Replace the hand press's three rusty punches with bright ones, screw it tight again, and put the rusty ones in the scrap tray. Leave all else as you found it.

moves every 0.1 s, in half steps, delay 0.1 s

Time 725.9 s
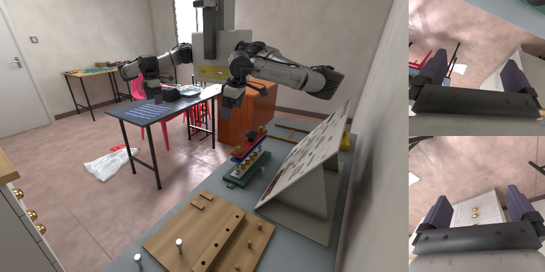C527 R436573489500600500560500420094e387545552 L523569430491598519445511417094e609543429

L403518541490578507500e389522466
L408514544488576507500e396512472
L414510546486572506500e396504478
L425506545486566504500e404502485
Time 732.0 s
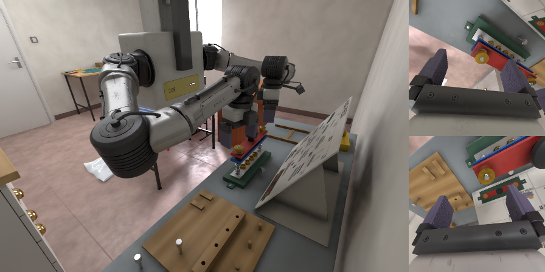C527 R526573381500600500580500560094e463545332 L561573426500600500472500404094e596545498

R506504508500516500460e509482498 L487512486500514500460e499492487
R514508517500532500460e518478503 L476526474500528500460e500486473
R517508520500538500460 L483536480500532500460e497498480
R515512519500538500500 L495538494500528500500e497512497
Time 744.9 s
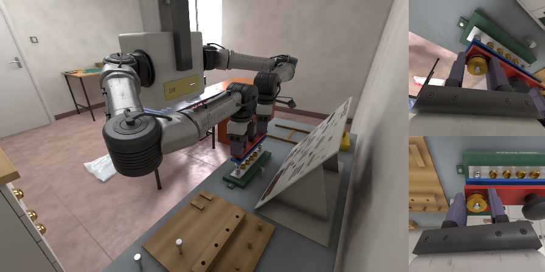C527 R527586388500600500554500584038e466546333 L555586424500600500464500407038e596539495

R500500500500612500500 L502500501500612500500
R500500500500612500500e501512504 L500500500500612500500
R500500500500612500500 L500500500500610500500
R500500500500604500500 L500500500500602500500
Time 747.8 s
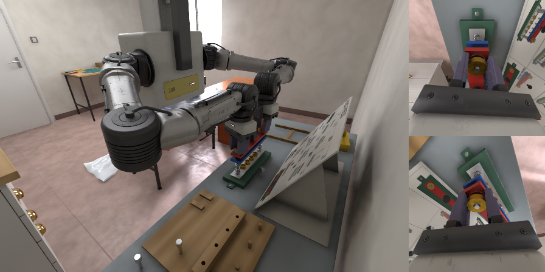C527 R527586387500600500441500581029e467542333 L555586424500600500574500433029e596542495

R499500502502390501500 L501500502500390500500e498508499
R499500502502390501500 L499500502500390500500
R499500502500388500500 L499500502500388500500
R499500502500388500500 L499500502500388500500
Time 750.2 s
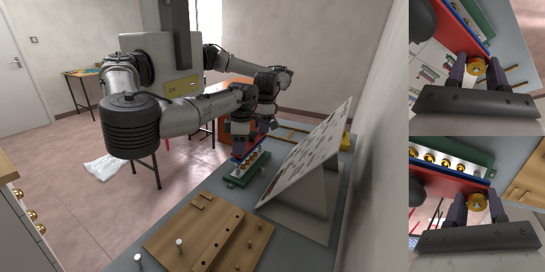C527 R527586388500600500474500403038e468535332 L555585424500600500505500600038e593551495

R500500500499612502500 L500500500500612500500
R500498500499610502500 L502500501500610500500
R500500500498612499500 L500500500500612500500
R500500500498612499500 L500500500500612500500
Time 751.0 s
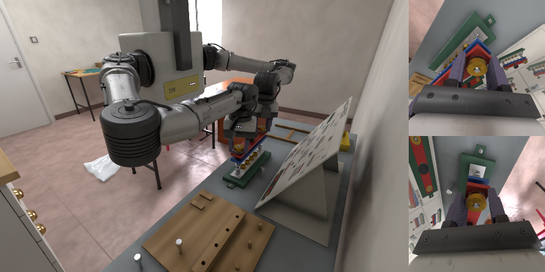C527 R527586388500600500407500536038e467539332 L555586424500600500599500485038e595544495

R500502500500610500500 L500500500500612500500
R500500500500612500500 L500500500500612500500
R500500500500612500500e499508502 L500500500500610500500
R500500500500610500500 L500500500500610500500
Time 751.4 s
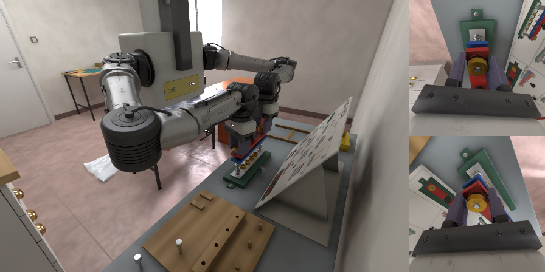C527 R527586388500600500464500593038e467543333 L555586424500600500555500416038e596541495

R500500500500610500500 L500500500500612500500
R500500500500612500500 L500500500500612500500
R500500500500612500500 L500500500500612500500e502484499
R500500500499610502500 L500500500498610499500
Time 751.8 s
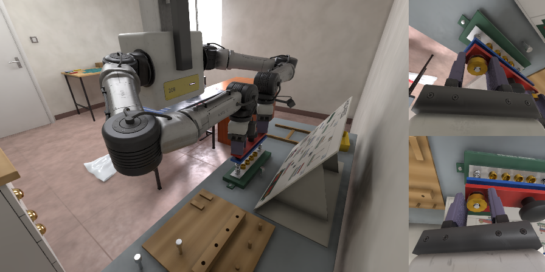C527 R527586388500600500546500589038e466545333 L555586424500600500474500403038e596539495

R500500500500612500500e503510505 L500498500498610499500
R500502500500612500500 L500500500500612500500
R500500500500612500500 L500500500500612500500
R500500500500612500500 L500500500500612500500
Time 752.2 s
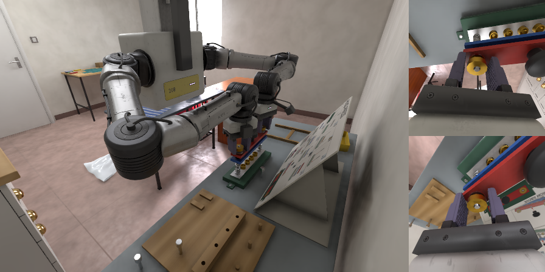C527 R527586388500600500597500526038e466548334 L555586424500600500411500454038e597536495

R500500500500604500500 L502500501500604500500
R500500500500564500500 L500500500500564500500
L500500500500524500500
hold
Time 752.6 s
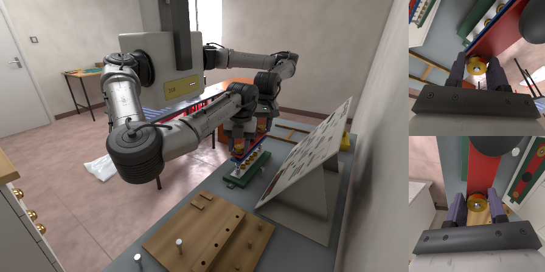C527 R527586388500600500594500467038e466552335 L555586424500600500401500514038e597535495

R500500500498500499462 L500500500500498500462
L500500500500498500500
R500500500500500500500
hold
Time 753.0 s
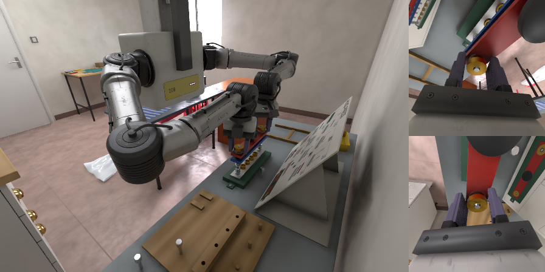C527 R527586388500600500594500466038e466552335 L555586424500600500401500513038e597535495

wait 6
R498498499
hold
hold
R498498499500454500500e501484496 L500500500500454500500e500496500
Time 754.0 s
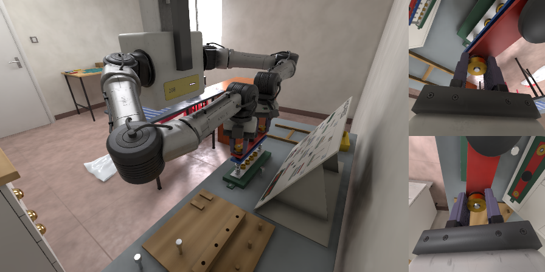C527 R527586388500600500594500466029e466552335 L555586424500600500401500513029e597535495

R498498499500406500500 L500500500500408500500
R498498499500390500500 L500500500500390500500
R498498499500388500500 L500500500500388500500
R498498499500386500500 L500500500500388500500
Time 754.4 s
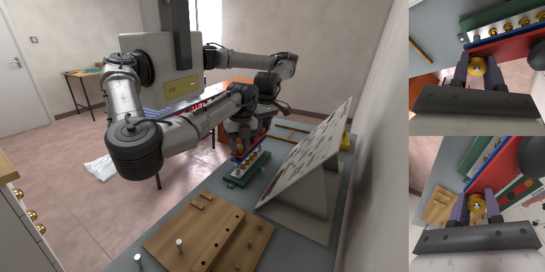C527 R527586388500600500595500530029e466549334 L555586424500600500413500450029e597536495

R498498499500388500500 L500500500500390500500
R498498499500388500500e502478494 L500500500500388500500e498504501
R498498499499388502500 L500500500500388500500
R498498499499386502500 L500500500500388500500
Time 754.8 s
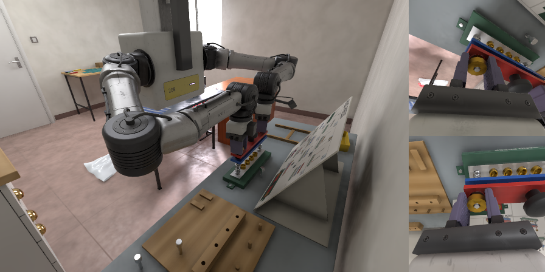C527 R527586388501600500542500591029e466546333 L555586424500600500479500402029e596538495

R498498499500388500500 L500500500500390500500
R498498499500388500500 L501500502500388500500
R498498499499388502500 L501500502500388500500
R498498499499388502500e503480497 L501500502500388500500e499510504
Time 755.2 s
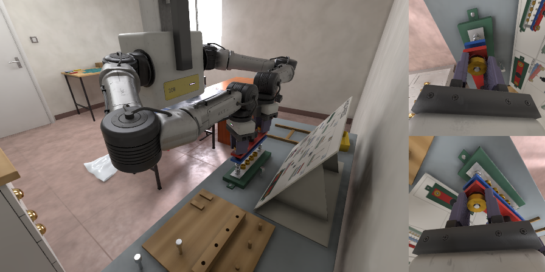C527 R527586387501600500460500592029e467543333 L555586424500600500559500419029e596541495

R498498499500388500500 L499500502500388500500
R498498499500388500500 L499500502500388500500
R498498499499388502500 L499500502500390500500
R498498499500388500500 L499500502500390500500e499506502
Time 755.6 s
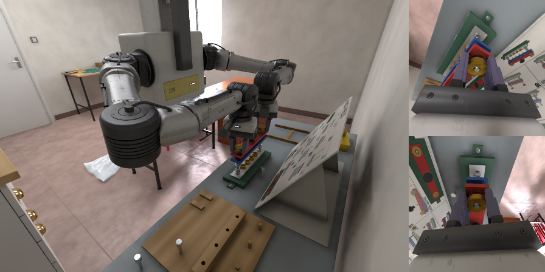C527 R527586387500600500405500532029e467540332 L555585424500600500599500489029e595544495

R498498499500388500500 L499500502500388500500
R498498499500388500500 L499500502500388500500
R498498499500388500500e502480499 L499500502500388500500
R498498499500388500500 L499500502500388500500
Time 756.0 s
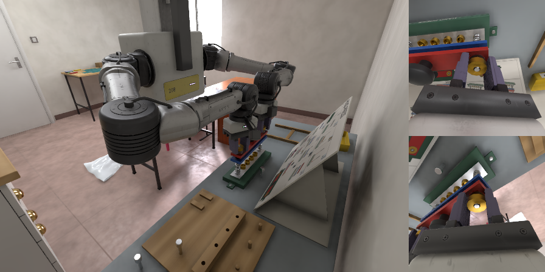C527 R527586387500600500413500451029e467538332 L556585424500600500575500567029e595546495

R498498499500388500500 L499500502500388500500
R498498499500388500500 L498500501500390500500
R498498499500388500500 L498500501500390500500
R498498499500390500500 L498500501500388500500e496514501
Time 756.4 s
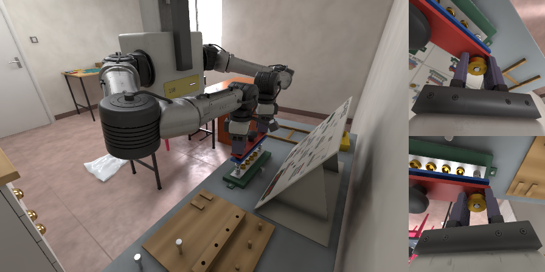C527 R527586388500600500489500401029e468535332 L556585424500600500490500600029e594551495

R498498499500396500510 L498500501500396500510
R498498499500434500509 L498500501500436500509
L498500501500476500500
R498498499500496500500
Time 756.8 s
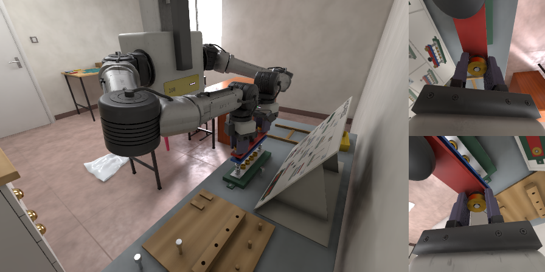C527 R527585388500600500538500407031e468534332 L556585424500600500443500582033e593553495

L500500500
hold
hold
hold
R500500500500548500500 L498500499500546500500
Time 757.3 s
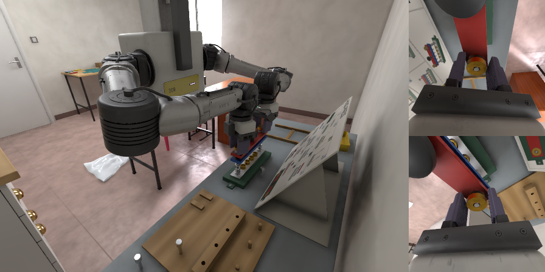C527 R527585387500600500538500408038e468533332 L555585424500600500443500582038e593553495

R500500500500594500500e500500500 L500500500500594500500
R500500500500610500500 L500500500500610500500
R500500500500610500500 L500498500500610500500
R500500500500610500500 L500500500500612500500e506478500
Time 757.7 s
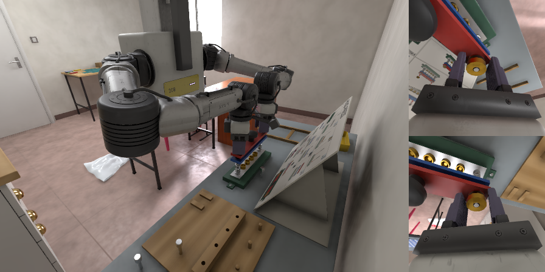C527 R527585387500600500474500403038e468534332 L555585424500600500505500600038e594551495

R500500500500612500500 L500500500500612500500
R500500500499612502500 L500500500500612500500
R500500500500612500500 L501498498500612500500
R500500500500612500500 L500500500500612500500
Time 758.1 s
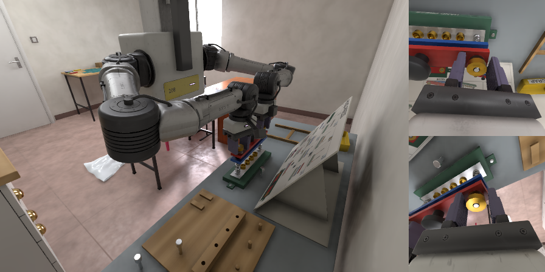C527 R527585387500600500411500455038e467537332 L555585424500600500578500563038e595547495

R500500500500612500500e498504499 L500500500500610500500
R500500500500610500500 L500500500500610500500
R500500500500610500500 L500500500500612500500e502482499
R500500500499612502500 L500500500500612500500
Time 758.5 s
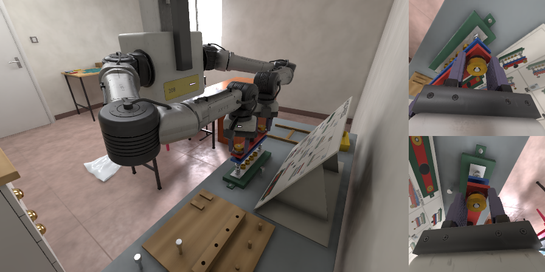C527 R527585387500600500407500536038e467539332 L555585424500600500599500485038e595544495

R499500502499612502500 L500500500500612500500
R499500502500610500500 L500500500500610500500
R500500500498610499500 L500500500500610500500
R501500498498612499500 L500500500500610500500e502484499
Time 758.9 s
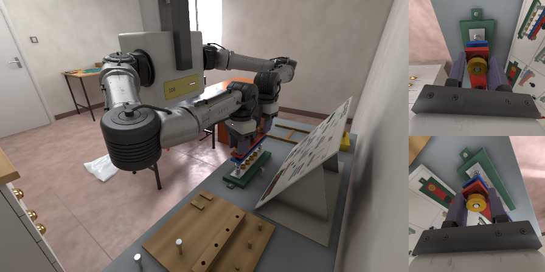C527 R527585388500600500464500593038e467542332 L555585424500600500555500416038e596541495

R500500500500612500500 L502498501500612500500
R500500500500610500500e499510502 L502498501500612500500
R500500500500610500500 L500500500500612500500
R500500500500612500500 L498500499498612499500
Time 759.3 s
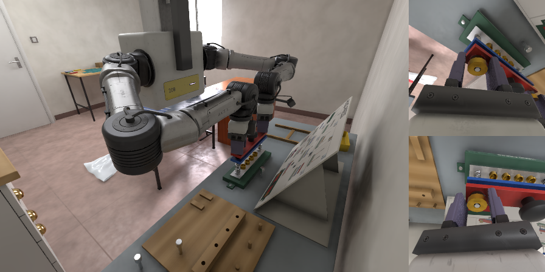C527 R527585387500600500545500589038e467545333 L555585424500600500474500403038e596538495

R500500500500612500500 L498500499498610499500
R500500500500612500500e499510502 L500500500500610500500e502484499
R500502500500612500500 L502500501500612500500
R501500498498610499500 L500500500500612500500
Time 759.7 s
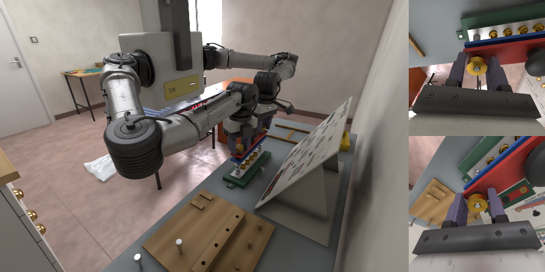C527 R527585388500600500597500526038e466548334 L555585424500600500411500454038e597536495

R500500500498604499500 L499500502500604500500
R499500502500566500500 L500500500500566500500
hold
hold
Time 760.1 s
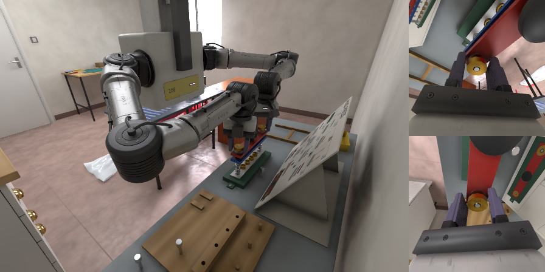C527 R527585388500600500594500467038e466551334 L555585424500600500401500513038e597534495

R500500500500500500462 L500498500500500500462
hold
L500500500
hold
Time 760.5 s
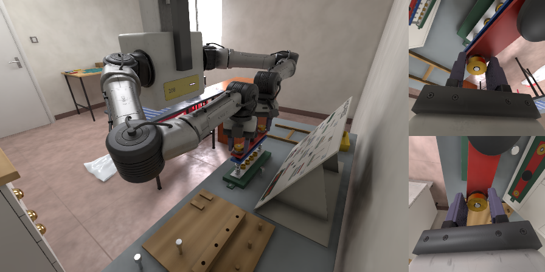C527 R527585388500600500594500466035e466551334 L555585424500600500401500514032e597534495

hold
R498500499
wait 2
R498500499500454500500 L500500500500452500500
R498500499500406500500 L500500500500406500500
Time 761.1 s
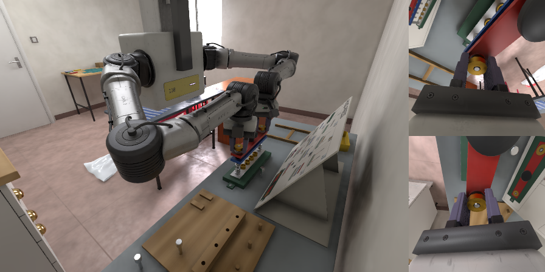C527 R527585388500600500594500466029e466551334 L555585424500600500401500513029e597534494

R498500499500390500500e500478494 L500500500500390500500e498504499
R498500499500388500500 L500500500500388500500
R498500499500386500500 L500500500500388500500
R498500499500386500500 L500500500500388500500
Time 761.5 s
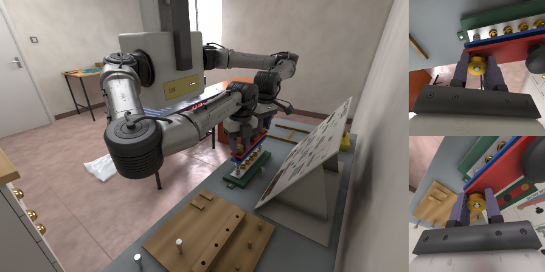C527 R527585388500600500592500540029e467547334 L555585424500600500419500441029e597536495

R498500499500388500500 L500500500500388500500
R498500499500388500500 L500500500500388500500
R498500499500388500500e501480496 L502500501500390500500e499506502
R498500499500388500500 L502500501500388500500
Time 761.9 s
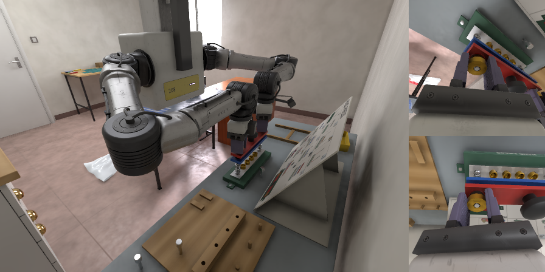C527 R527585388501600500532500595029e467545333 L555585424500600500489500401029e596539495

R498500499499388502500 L502500501500388500500
R498500499499388502500 L501500502500388500500
R498500499500386500500 L501500502500388500500
R498500499500388500500 L501500502500390500500
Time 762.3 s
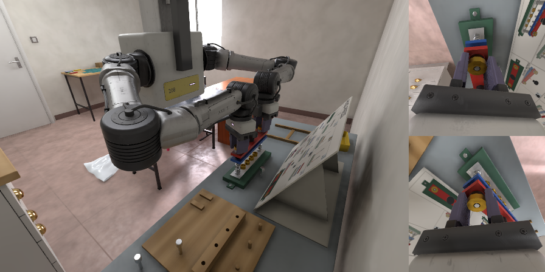C527 R527585387501600500451500587029e467542332 L555585424500600500567500426029e596541495

R498500499499388502500e502482499 L501500502500390500500e498508501
R498500499499388502500 L499500502500388500500
R498500501500388500500 L499500502500388500500
R498500501500386500500 L499500502500388500500
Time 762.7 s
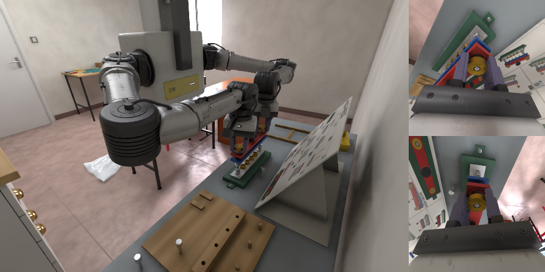C527 R527585387500600500402500522029e467539332 L555585424500600500600500500029e595544495

R498500501499386502500 L499500504500388500500e498512501
R498500501499388502500 L499500504500390500500
R498500501500388500500e501486498 L499500504500390500500
R498500501500388500500 L498500501500388500500
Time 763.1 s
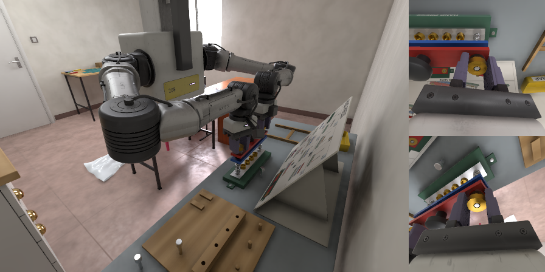C527 R527585387500600500419500442029e467537332 L556585424500600500567500574029e595547495

R498500499499388502500 L498500501500388500500
R498500499500388500500 L498500501500388500500e496512499
R498500499500388500500 L498500501500388500500
R498500499499396502510 L498500501500396500510
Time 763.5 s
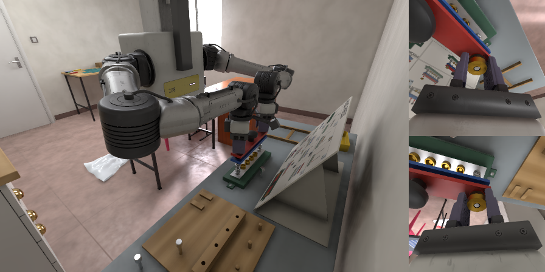C527 R528585388500600500489500401029e468534332 L556585424500600500490500599029e594550495

R498500499500434500509 L498500501500434500509
R498500499500476500500
hold
hold
